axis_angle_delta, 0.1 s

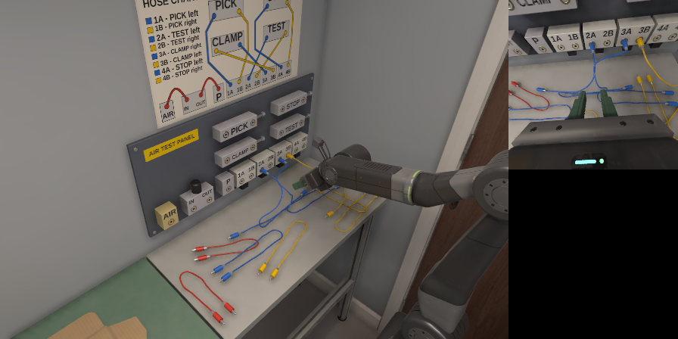R 546 -70 152, 71 0 -70, 0 -100 0, 27. Base. Camera 33 640 804, 58 -58 -57, -70 -71 0

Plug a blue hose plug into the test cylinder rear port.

position: -0.4 -0.3 -0.1; rotation: 0.01 0.02 -1.00 1.0; gripper: 3.0
base: 0.0 0.0 0.0
